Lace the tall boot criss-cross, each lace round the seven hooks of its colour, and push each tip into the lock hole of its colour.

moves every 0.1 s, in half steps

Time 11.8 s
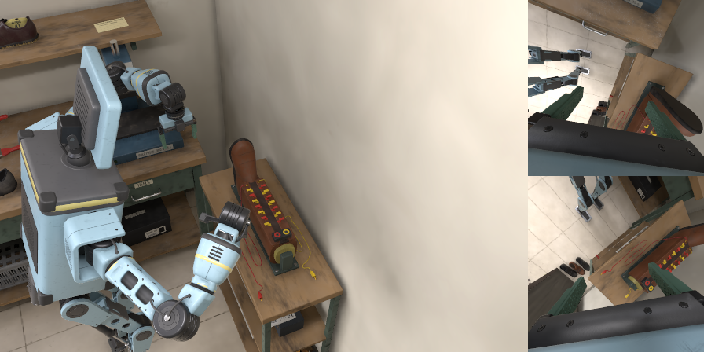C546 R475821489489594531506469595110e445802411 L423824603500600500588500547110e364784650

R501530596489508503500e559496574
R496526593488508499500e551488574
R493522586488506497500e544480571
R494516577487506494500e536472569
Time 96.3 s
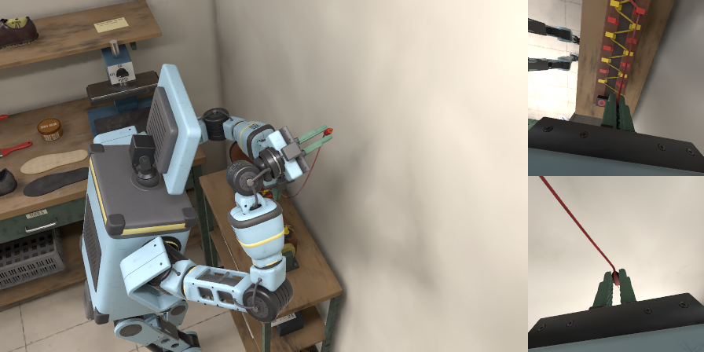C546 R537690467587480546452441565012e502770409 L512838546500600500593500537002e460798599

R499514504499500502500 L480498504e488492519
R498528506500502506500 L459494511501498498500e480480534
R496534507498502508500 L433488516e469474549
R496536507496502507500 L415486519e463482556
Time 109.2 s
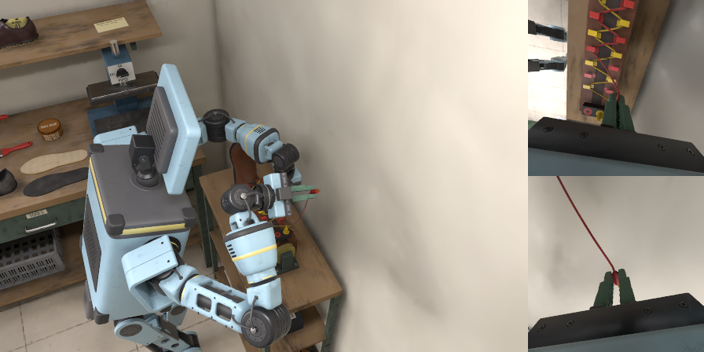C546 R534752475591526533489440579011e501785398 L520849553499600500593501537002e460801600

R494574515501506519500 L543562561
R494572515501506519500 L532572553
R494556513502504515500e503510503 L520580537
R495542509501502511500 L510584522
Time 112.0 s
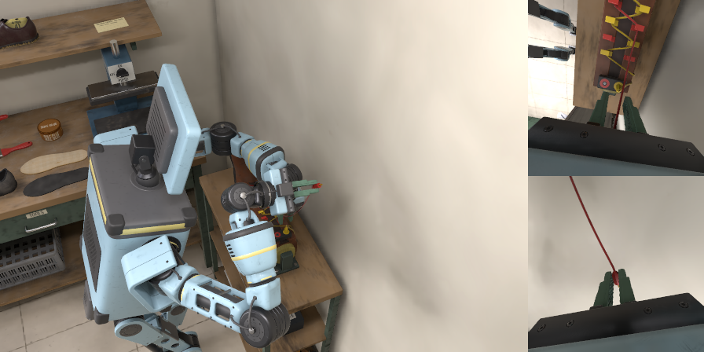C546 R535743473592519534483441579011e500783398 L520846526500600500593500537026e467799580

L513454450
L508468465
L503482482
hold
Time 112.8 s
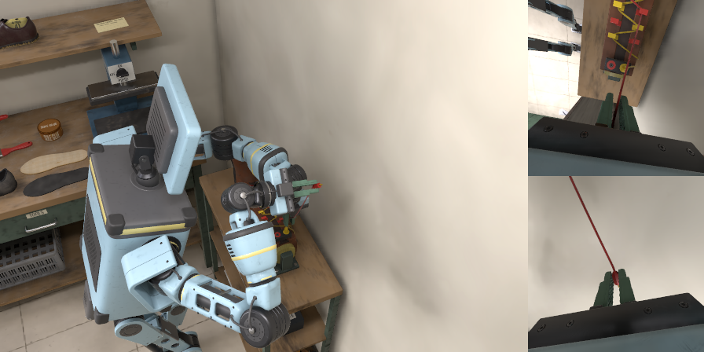C546 R535743473592519534483441579011e500783398 L522839518500600500593500537005e468795571

hold
R499502502
R498512506499502504500
R497522512500502506500
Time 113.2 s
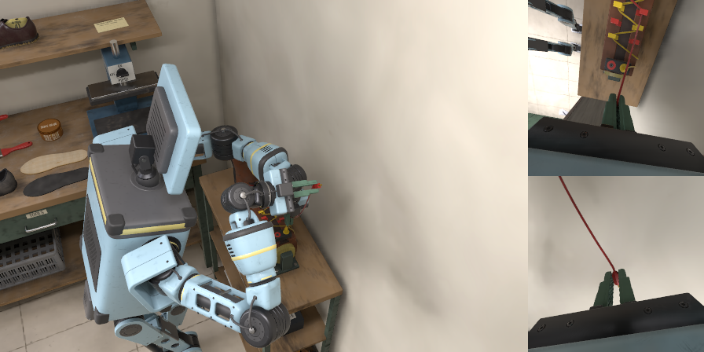C546 R535744473592520534484441579011e500783398 L522839518500600500593500537002e468795571

R497518510
hold
hold
hold
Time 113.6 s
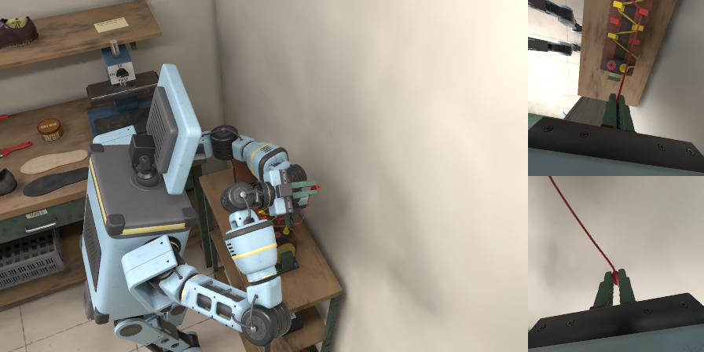C546 R534746474592521533485441579011e501784399 L522839518500600500593500537002e468795571

hold
hold
hold
hold
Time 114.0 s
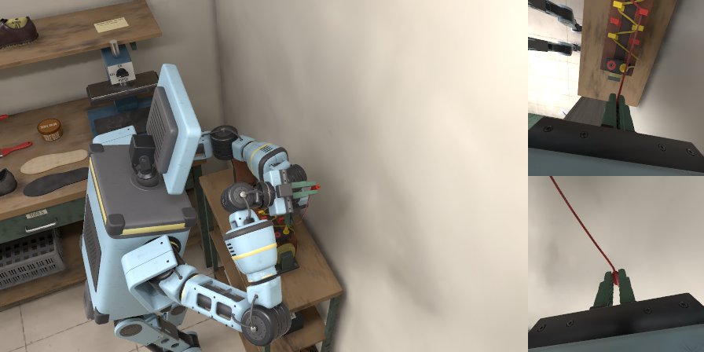C546 R534746474592521533485441579011e501784399 L522839518500600500593500537002e468795571

hold
hold
R500502500 L496500501
R499516504501500504500 L481498507
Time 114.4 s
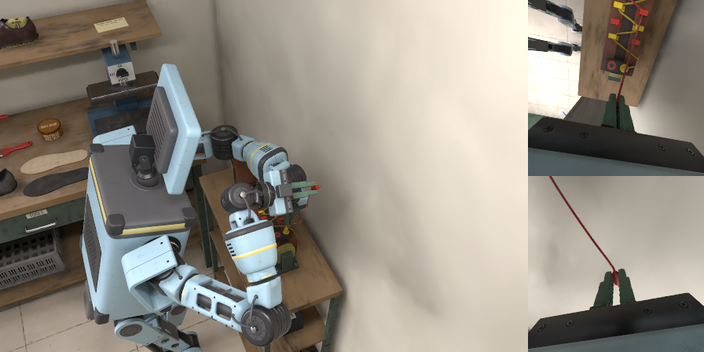C546 R534746474592521533485441579011e501784399 L521839518500600500593500537002e468795572

R498530506500502508500 L461494513
R498536508499502510500 L436488519500498500500e489496559
R498540508501502511500 L418484524e484494568
R495554511502504515500 L413488526502500501500e480498567
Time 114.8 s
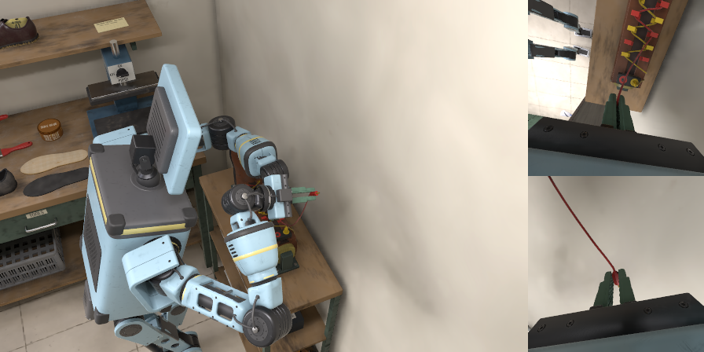C546 R534755476590528532491439579011e502786399 L507836522501600500593499538002e466795584

R494572515501506519500 L417496526e477488562
R493588517500506523500 L418516517e478486554
R492598519501506525500 L417532511e481502544
R490596520501508525500 L420546510e482520539
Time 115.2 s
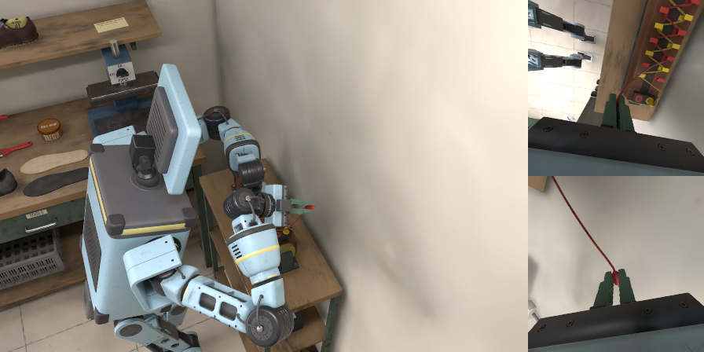C546 R532774480586543528505438578011e503790401 L489840526501600500593499537002e461794596

R490598520499508525500e509520511 L421556512
R492598521499508525500e503510503 L428564518
R490596518499508525500e505512506 L437570521
R491586516500508523500e509520511 L449578518
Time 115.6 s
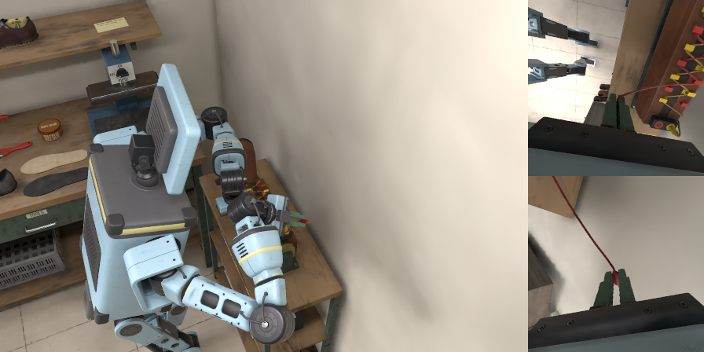C546 R530795484578558523521441578011e505794403 L474855530501600500593499537002e457801604

R494574515498506520500 L461584513
R495556511498504514500 L474590509
R496538505499502510500 L488586505
R498522501 L499568498
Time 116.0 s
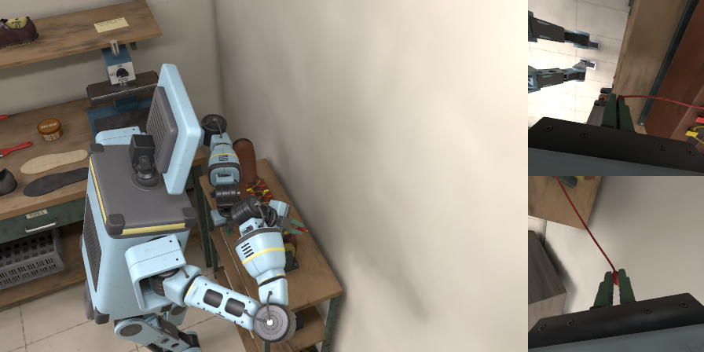C546 R529806486572566520529444578011e507798405 L469874531500600500593500537002e454812607

R500508500 L508542488
R501494498 L524520468
R502482494501500496500 L541506447
R505470491500498492500 L560500438
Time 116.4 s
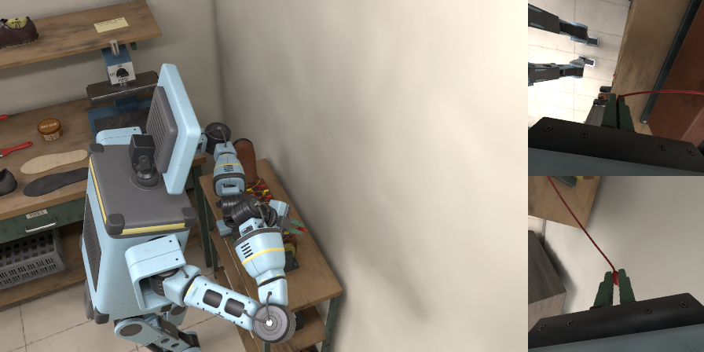C546 R529804486574564521528443578011e506798405 L476878523500600500593500537002e458816599

R505460489501496490500 L570498439
R506450487501496488500 L569498451e528492440
R506446487502496486500 L560494466
R506444487500496485500e490480485 L542474479
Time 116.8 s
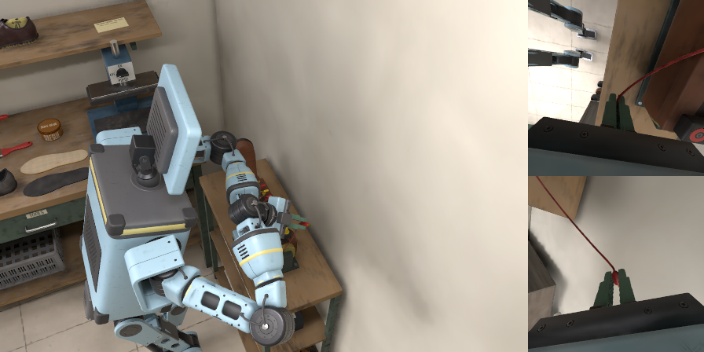C546 R531794483579557524520440578011e505795402 L490877513500600500593500537002e464815586

R506442487500496485500e490480485 L520450489
R506440487500494485500e488480484 L516428501
R506440487501494484500e488484484 L522416511
R506442485501496484500 L531412522
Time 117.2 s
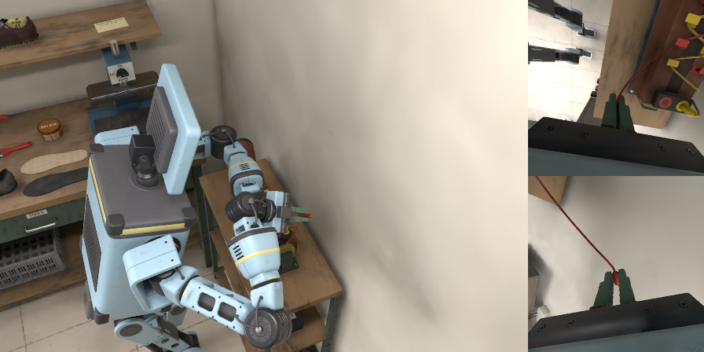C546 R532780480584548527510439578011e502791399 L494860514501600500593499537002e465807585

R506450487500496487500 L537420530
R505460491501496490500 L547438537
R504470493500498492500 L558454538
R504484495 L570470544
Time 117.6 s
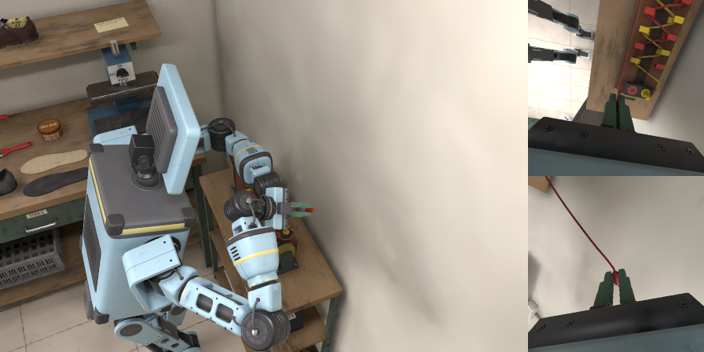C546 R533772478586542528504438579011e501789397 L506848522500600500593500537002e465800587

R502498499 L577482550
R499516504501502504500 L577496556
R496532507500502508500 L576508562e501496498
R495550511500504513500 L567526564499500498500e502504501
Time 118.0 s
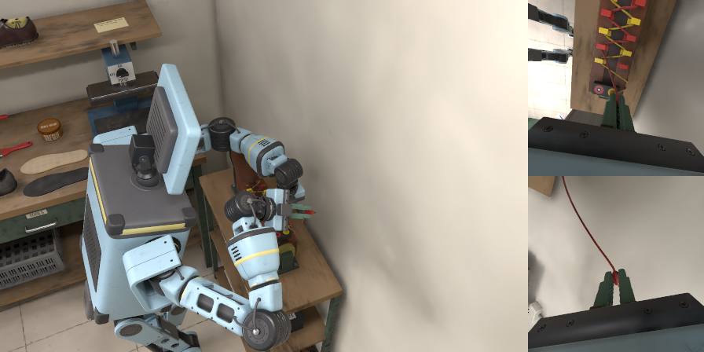C546 R532777479585545527507438578011e501790398 L522848535500600500593500537002e465799586

R494566513499504516500 L560538564
R493576517498506520500e511518512 L550552565
R492582519500506521500e509518511 L538562561
R493572517499506518500 L529574550
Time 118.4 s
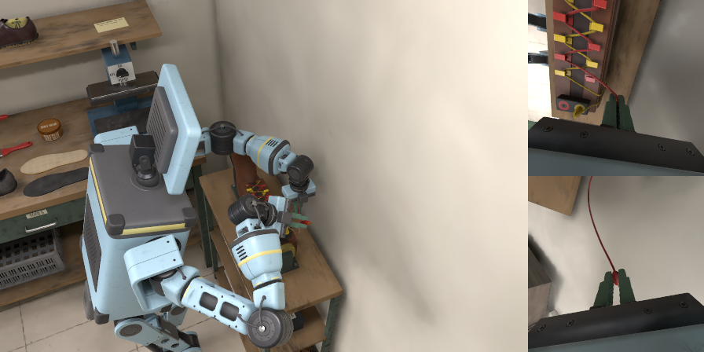C546 R531794482579557524520440578011e503794400 L532860549500600500593500537002e465803586

R493558510499506516500 L520582537
R496540507499504510500 L509580517
R496524505498502506500 L503568503
R498508501499500502500 L502540486
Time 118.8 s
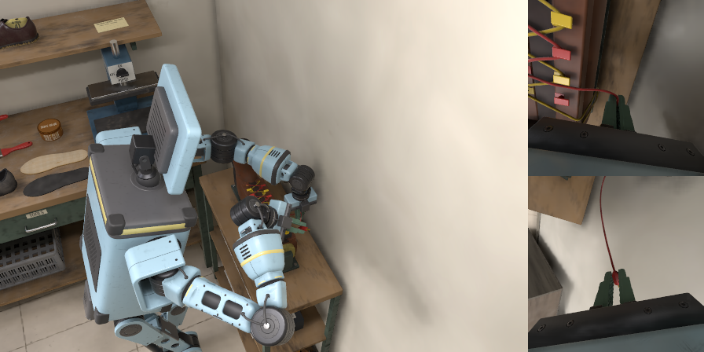C546 R530801484575562521526443578011e505797403 L534876552500600500593500537002e465812585

R501494498 L503512470
R501482496501498496500 L499498448
R502474494502498494500 L495498432
R504466493500498492500 L492494437
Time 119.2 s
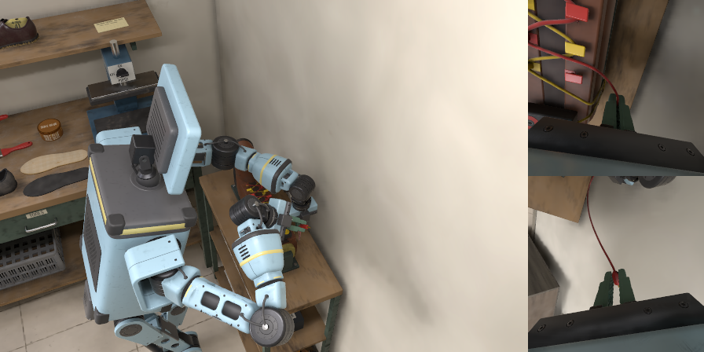C546 R531797483577560523523441578011e505796402 L534876540501600500593499537002e466813578

R505460491501496490500 L491486453
R505452491501496488500 L490462472
R505448489500496485500 L485440487
R506446487500496485500 L467428499499500502500
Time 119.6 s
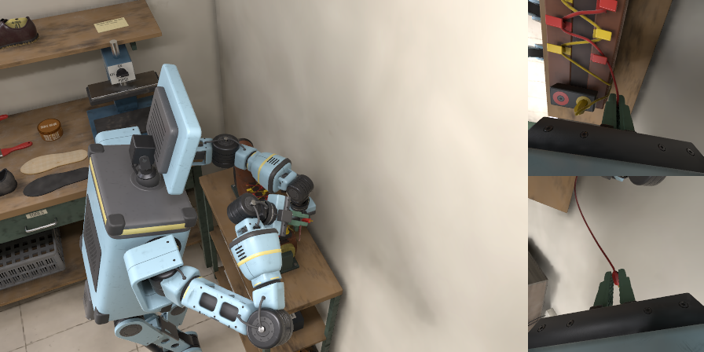C546 R532787481581552525515439578011e503793400 L531866534501600500593499537002e467810577

R506444487500496485500e487480486 L451432504e490458553
R506436487501494484500 L448450507e489464553
R506432487501494482500 L457470510500500500524
R505456491 L475488507
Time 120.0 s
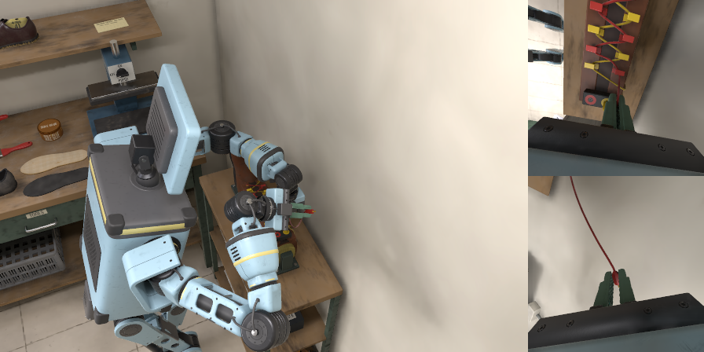C546 R533773478586542529505438578011e501789397 L521857536501600500593499537010e464804588

R503486497499500496500
L500500500
hold
hold
